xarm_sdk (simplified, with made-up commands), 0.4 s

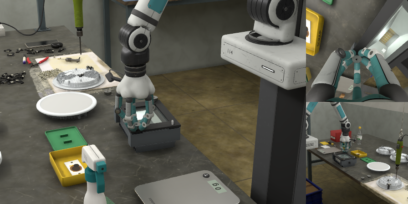R 517 0 91, 0 0 -100, -86 51 0, 23, tips 0 -19 148, 18 -6 148, 11 16 147, -11 16 148, -19 -6 148. Camera 1080 1187 716, -42 -82 -39, -89 46 0
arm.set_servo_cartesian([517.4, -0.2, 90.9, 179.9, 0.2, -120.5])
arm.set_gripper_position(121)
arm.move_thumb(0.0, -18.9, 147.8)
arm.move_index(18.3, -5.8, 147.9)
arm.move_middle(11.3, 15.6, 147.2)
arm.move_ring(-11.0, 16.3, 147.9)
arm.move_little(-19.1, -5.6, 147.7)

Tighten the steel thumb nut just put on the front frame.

arm.set_servo_cartesian([517.4, -0.3, 89.8, 179.9, 0.0, -167.2])
arm.set_gripper_position(34)
arm.move_thumb(0.0, -11.3, 142.1)
arm.move_index(4.9, -1.6, 139.5)
arm.move_middle(4.3, 6.6, 139.9)
arm.move_ring(-3.6, 4.4, 139.4)
arm.move_little(-4.1, -1.4, 139.7)
